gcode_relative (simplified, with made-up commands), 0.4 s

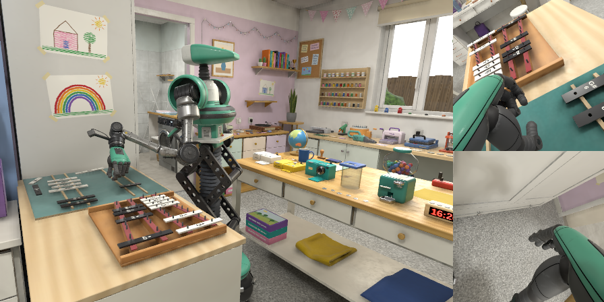R 316 -241 64, -24 -14 -96, 97 1 -24, 96, tips 15 -12 123, 21 106 124, 4 106 125, -13 107 122, -28 104 102. L 189 580 78, 13 18 -97, 82 -57 1, 16, tips 17 -25 106, 17 -69 108, 7 -43 74, -10 -40 66, -21 -39 60. Base. Camera -570 1511 442, 28 -94 -20, -96 -29 3

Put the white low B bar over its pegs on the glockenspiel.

T2 G91 G1 X89.5 Y-10.8 Z-0.2 A-0.2 B0.1 C0.7 S15.9
